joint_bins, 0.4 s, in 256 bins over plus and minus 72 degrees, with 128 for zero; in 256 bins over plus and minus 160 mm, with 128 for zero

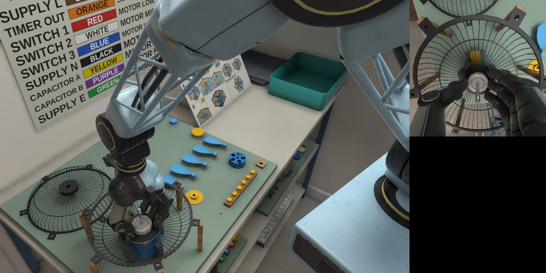R joints -79 41 -42 118 45 38 88, 462 405 125, 0 1 -100, 14 -99 -1, 41, tips 0 -32 176, 30 28 177, 0 32 179, -30 27 178. Torso joints 596. Base. Camera -1 584 763, 61 -49 -63, -61 -79 2

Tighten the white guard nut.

117 136 113 128 142 137 190 44 128 126 128 128 128 128 128 129 128 128 128 128 128 128 128 128
